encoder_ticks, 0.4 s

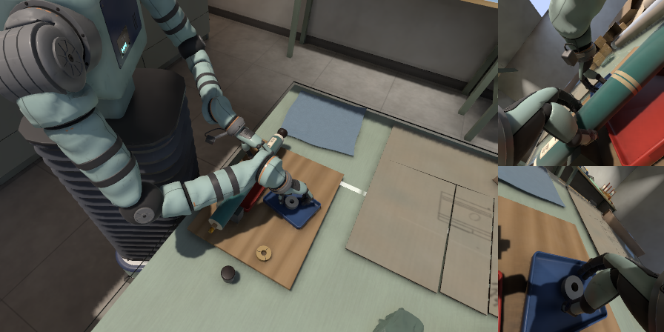R joints 16 15 -22 86 23 -68 42, 485 -166 34, 0 0 -100, 100 9 0, 52, tips 12 7 105, 18 72 106, 3 72 105. L joints 23 20 -67 96 -14 -53 80, 390 -46 70, 37 -21 -91, -78 45 -42, 38, tips 13 -14 104, 16 -65 105, 4 -65 105. Torso joints 328. Base. Camera 336 -618 753, 2 63 -78, 100 1 3
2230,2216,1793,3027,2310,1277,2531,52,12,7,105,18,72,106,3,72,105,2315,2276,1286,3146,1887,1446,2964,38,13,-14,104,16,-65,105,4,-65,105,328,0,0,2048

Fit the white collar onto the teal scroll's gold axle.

2233,2215,1791,3013,2304,1291,2529,21,13,20,105,18,61,106,4,61,105,2314,2274,1286,3138,1883,1449,2967,24,18,-53,89,17,-36,95,4,-51,102,328,0,0,2048
